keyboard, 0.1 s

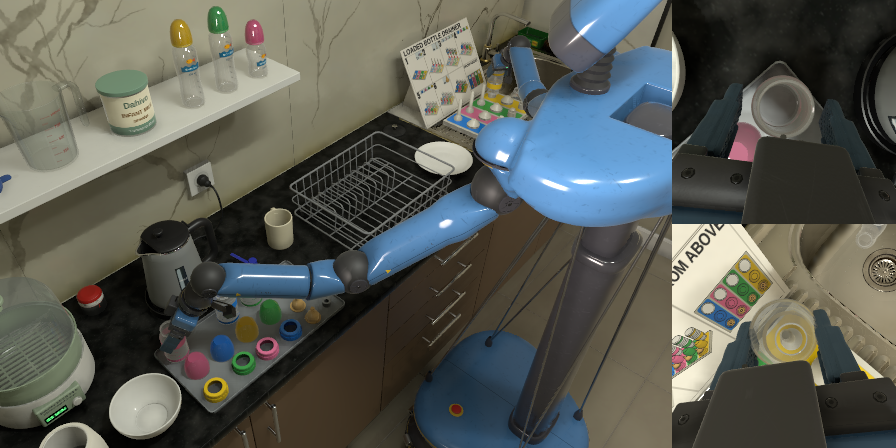R 619 1033 2053, -8 77 64, 99 0 11, 53. L -393 1066 824, -52 85 4, 7 0 100, 74. Base. Camera 1152, -1 66 75, 100 1 0

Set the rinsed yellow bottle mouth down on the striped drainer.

R> f3 x9 L> a1 f1
